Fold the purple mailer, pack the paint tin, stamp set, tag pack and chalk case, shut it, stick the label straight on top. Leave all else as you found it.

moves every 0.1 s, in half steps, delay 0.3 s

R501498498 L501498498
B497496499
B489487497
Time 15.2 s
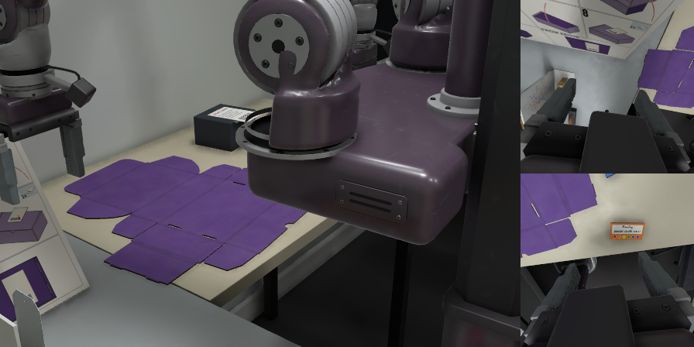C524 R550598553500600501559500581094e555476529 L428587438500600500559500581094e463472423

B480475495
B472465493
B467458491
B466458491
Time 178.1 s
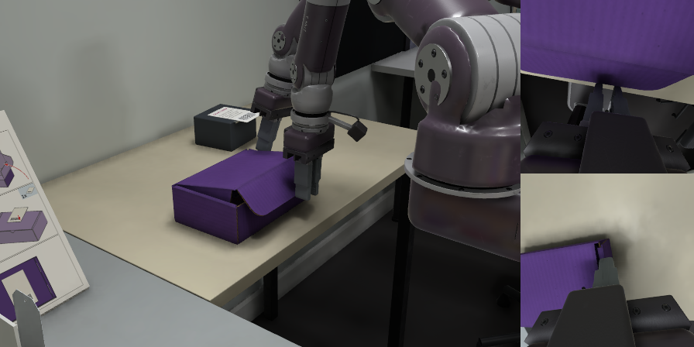C524 R502617546474597502559515579000e555513516 L521622503498600501560500580016e533505467

L493490510
hold
hold
L490498510
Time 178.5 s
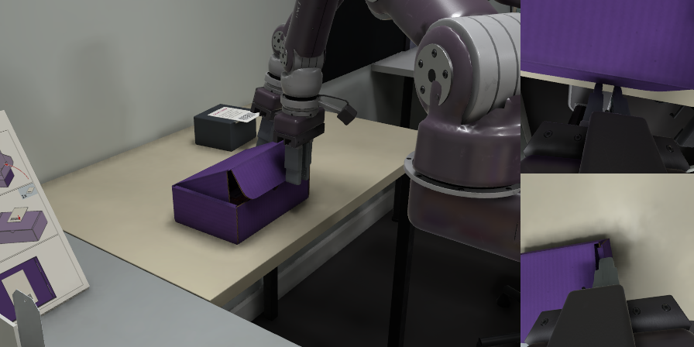C524 R502617546474597502559515579000e555513516 L518617505498600502560500580016e532504466

L482498517
L474496523502498501500
L473496522
L481498515
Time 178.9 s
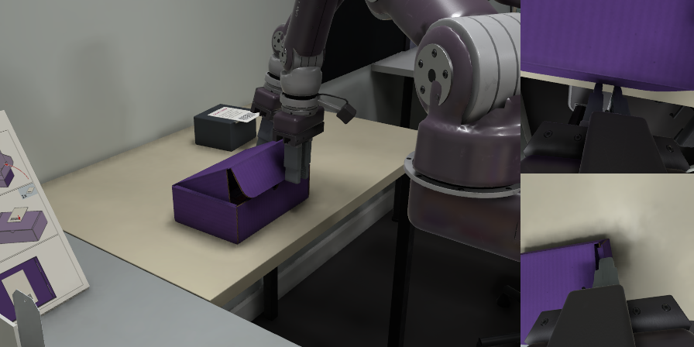C524 R502617546474597502559515579000e555513516 L517617506498600502560500580016e531504466

hold
hold
hold
L498506504
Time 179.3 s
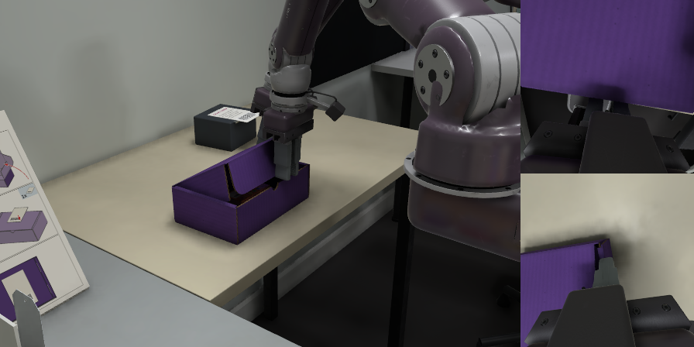C524 R502617546474597502559515579000e555513516 L513617509498600502560500580016e529506467

L495512504
L496516503
R504524497 L497518501
R504500500 L499512502
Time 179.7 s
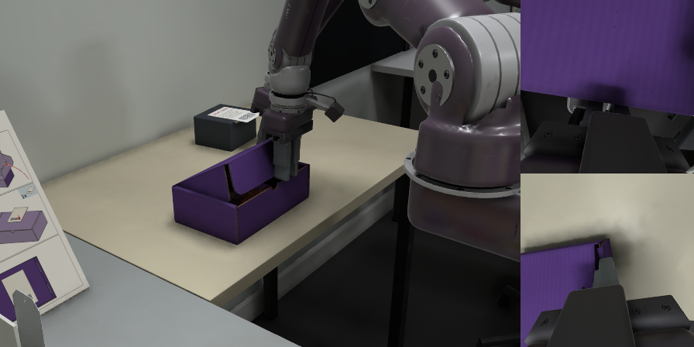C524 R502617546474597502559515579000e555513516 L513618510497600502560500580016e529507467

R504472502
R500444504497500501500
R493432501494500503500
R482450483480496512500
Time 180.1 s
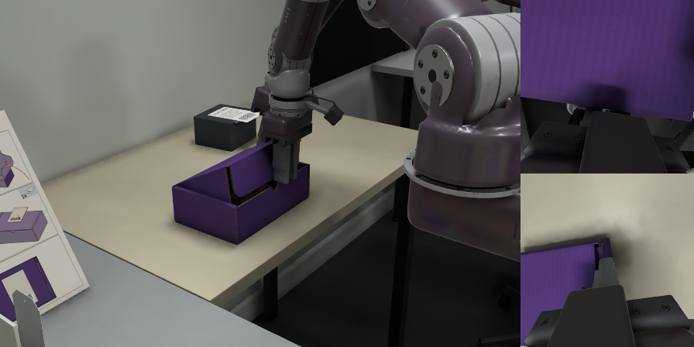C524 R502617546475597501559514579000e555513516 L513619510497600502560500580016e529508467

R468468467467494519500
R460478461462492525500
R465486459462492525500
R484504467474496520500
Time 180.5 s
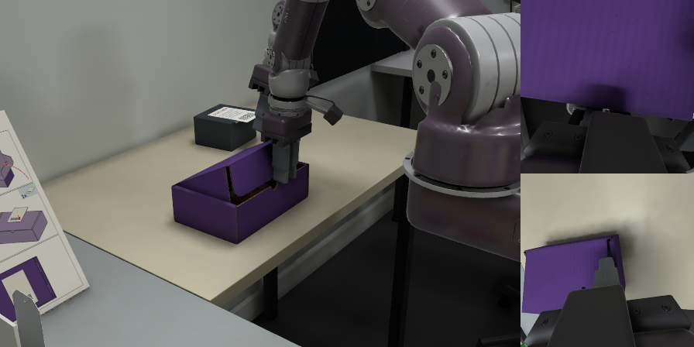C524 R498604543467594488556530578000e558507516 L512619511497600503560500580016e529508467

R502522474485498510500
R512526482
R513522489
R512520490
